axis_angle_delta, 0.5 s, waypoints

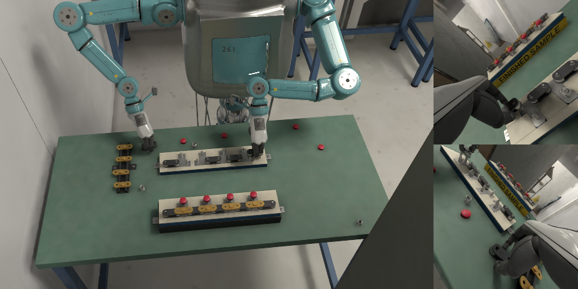R 296 -346 17, 0 0 -100, 96 27 0, 17, tips 15 24 124, 15 69 125, 6 43 74. L 397 21 59, 1 0 -100, -100 -4 -1, 3, tips 15 -34 124, 16 -60 125, 6 -45 63. Base. Camera 1254 -188 1170, -63 6 -78, 10 100 -1

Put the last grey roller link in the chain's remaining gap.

right position: 0.0 0.0 -0.3; rotation: -0.76 -0.35 -0.54 0.1; gripper: 0.3; thumb: 0.1 1.2 -0.1; index: 0.1 -1.3 -0.2; middle: 0.0 0.0 -0.1
left position: 0.0 0.0 -1.6; gripper: 0.0; thumb: 0.1 -1.0 -0.3; index: 0.1 0.8 -0.2; middle: 0.0 0.1 0.0
base: 0.0 0.0 0.0
